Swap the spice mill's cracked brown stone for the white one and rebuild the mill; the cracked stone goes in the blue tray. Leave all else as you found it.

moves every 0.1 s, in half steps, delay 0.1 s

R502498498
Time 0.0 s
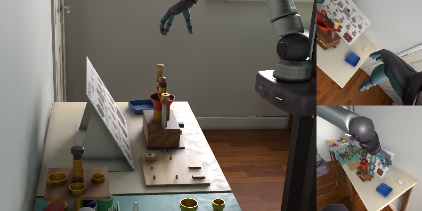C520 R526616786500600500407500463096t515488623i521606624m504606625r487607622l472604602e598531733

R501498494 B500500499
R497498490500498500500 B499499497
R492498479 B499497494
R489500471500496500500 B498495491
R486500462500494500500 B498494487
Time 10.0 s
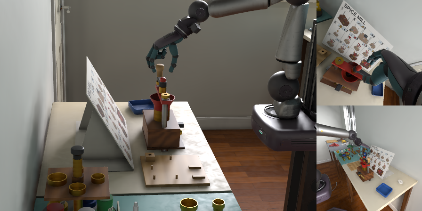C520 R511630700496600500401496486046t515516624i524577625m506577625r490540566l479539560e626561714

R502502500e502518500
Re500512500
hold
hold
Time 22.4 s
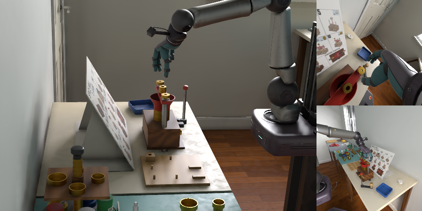C520 R510636713500600500463500593059t515510624i524583625m507583625r490540566l479539560e608566713

R496518496500518500500
R500520498
R502518500
R502512502
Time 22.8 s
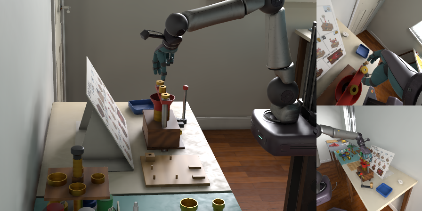C520 R510640711500600500473500596059t515510624i524583625m507583625r490540566l479539560e602567712

R502506502
hold
hold
hold
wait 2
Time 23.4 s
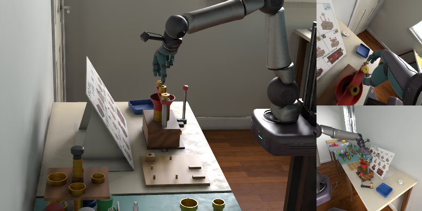C520 R509641712500600500473500596059t515510624i524583625m507583625r490540566l479539560e602567712

hold
R502514502t500510500i500490500m500491500
R502526502t500513500i500488500m500488500
R502530504t500512500i500488500m500488500
R502522502t500510500i500488500m500488500
Rt500508500i500495500m500495500
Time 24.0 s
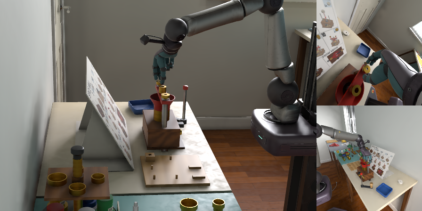C520 R509644712500600500473500596036t515521624i524572625m507573625r490540566l479539560e601568712

Rt500502500i500495500m500495500
Rt500503500i500499500m500501500
Rt502518494i498489497m499490496r500500499l500500499
Rt504537484i497480493m499481492r500500497l501500497
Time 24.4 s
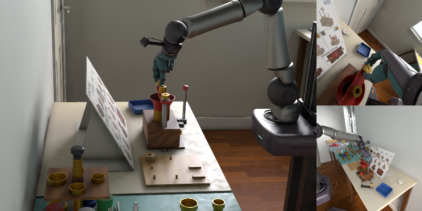C520 R509645712500600500473500596025t515527624i524567626m507568625r490540566l479539559e600568712

Rt506543477i496475490m499477489
Rt506539481i497477491m499479491r500500497l501501497
Rt505536483r500500497l501501497
R502498502500490500500t506540479i498475490m497478490
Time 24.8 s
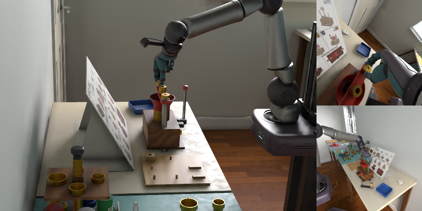C520 R510645712500600500473500596020t515530624i524565625m507566625r490540562l479539556e600568712

R502500502500472500500t506538481i496477491m498480491r500500497l500500498
R502500502500440500500t505534484i495480492m500482492r500501497l500500498
R504498504498404500500t504529488i495486495m503484493l500500498
R506498505498384500500t502527489m503486494r500501498l500501498
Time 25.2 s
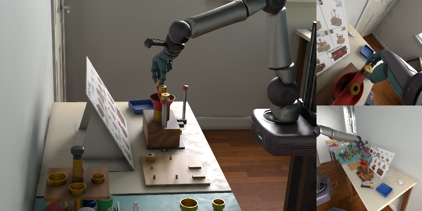C520 R509646712500600500454500589018t516531624i524563625m503565625r490540559l479540553e604567712

R504500502500384500500t501526490i497485495r500501498
R504500502500394500500t500525491i497486496m501487495
R502500502500404500500t499523491r499501499l500501499
R502500502500412502500i497487495m501488495r499501499
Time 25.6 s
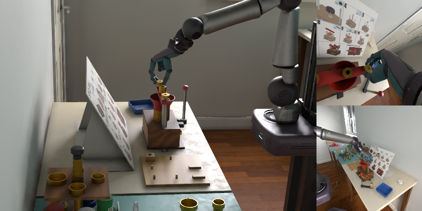C520 R510645712501600500410501543019t517530624i525564625m505565625r490542557l478541552e617565715

R502500504500416502500t499522492i497487495
R502500504500418502500t500523491m501487494r500501499
R502500504500418500500t501528488i496485494m501484493
R500500504500416500500t501531487i496483494m501483493r500501500
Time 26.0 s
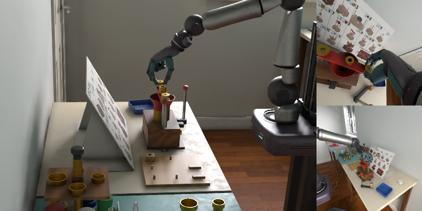C520 R510645712501600500400501490019t516530624i525563625m505565625r490543556l478542551e620565715

R500500504500414500500t502534485i496482493m501482492
R500498504498412502500t502535484i496481493m500481492
R500500502498412502500t502534484i495482493m500482492
R498498502498428500500t501533486i495483494m500483493
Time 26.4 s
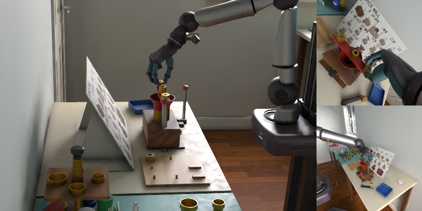C520 R510645712500600500413501450018t516530624i526562625m505565625r490543556l478542551e616565717

R498498502500454500500t501531487i496484494m501484493
R498500502500478500500t500530487i496484494m501485493
Rt500527489i496486495m501487494
Rt499525490i496487495m500488495
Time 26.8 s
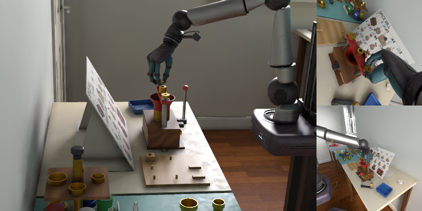C520 R510645712500600500429500429019t516530624i525563625m506564625r490543556l478542551e609566720

Rt499524491i497487496
Ri497488496
Rt499526490i497487495
R496500502t499519494i497490497m501491497
R482500500t499506499i499497499m500497499
R468500497t500499500i500501500m500501500e472508517
R455500491t500498499i500504500m500504500
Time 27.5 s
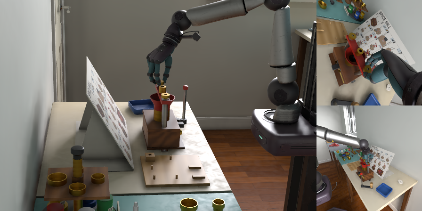C520 R509645712500600500430500429022t517526625i525563625m505563625r490543556l478542551e609566721

R451500485t499499499i500507500m500508501
R461498470t498501499i500508501m501507501r500500503l500499501
R474498459i499506500r500499504l501498505
R494498455t501505499m501502500r500498507l500499504
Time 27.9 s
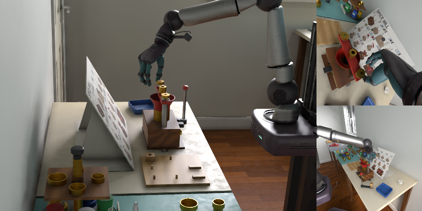C520 R501645710500600500430500429038t512517624i525570625m505571625r490543557l478541552e603568723

R512500457t504506500r500499504l500499503
R531498467r500500503l501498503
R542500480t507502500r500500502
R546500501t507498501r500500502l501499502
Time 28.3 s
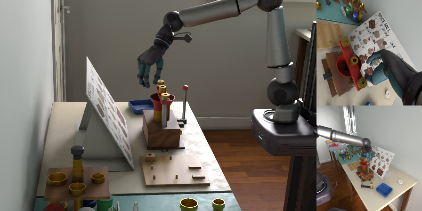C520 R502645704499600500430500429031t512526623i524572625m506572625r490542563l479538557e603567722

R540502520500500498500t506495501l500500501
R527500535t504493501r500499501l500501501
R508500543t500491501r500499501
R488502541t497490502l500501501
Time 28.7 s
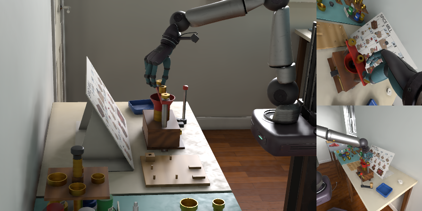C520 R508645706500600500430500429030t522527623i524572625m506572625r490541565l479538558e608566721

R472502533t493491502r500500501
R462500518t490493501r500500501l500500501
R458500500t489500500
R466500476t488508499
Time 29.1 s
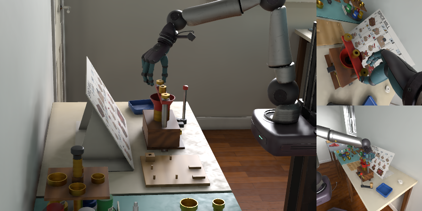C520 R504645711500600500429500429047t520510625i524572625m506572625r490541566l478539559e605567722

R482500462t492512499
R504498456t496513499
R522498460t502511499
R537498476t505506499
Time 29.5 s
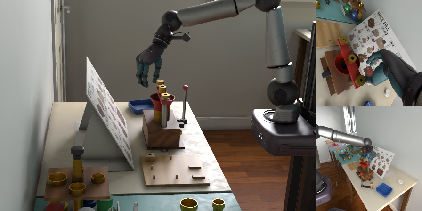C520 R501645706500600500430500429036t507521624i524572625m506572625r490541566l478539560e602568723

R545500491t508503500
R543500510t508498501
R535500528t507494502
R518502540t505491502
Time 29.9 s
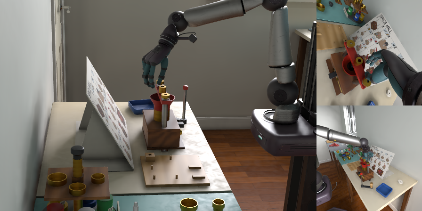C520 R507645704500600500430500429026t514531622i524572625m506572625r490541566l478539560e607566721

R499502546t502488502
R480502540t497486502
R467500531t492486502
R458500514t490489502
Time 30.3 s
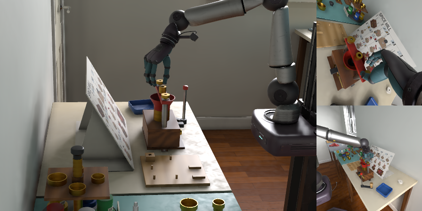C520 R507645709500600500430500429036t529521624i524572625m506572625r490541566l478539560e607566721

R458500496t486498501
R471500471t486507500
R490500459t490513499
R512500457t495515499
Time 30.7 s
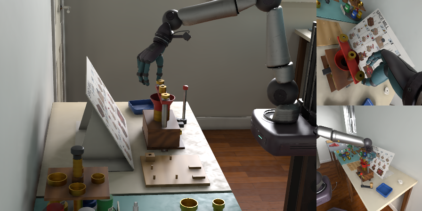C520 R501645709500600500430500429049t510508625i524572625m506572625r490541566l478539560e602568723

R528498465t502514499
R540498480t507511499
R547500497t511506500
R544500519t511500501
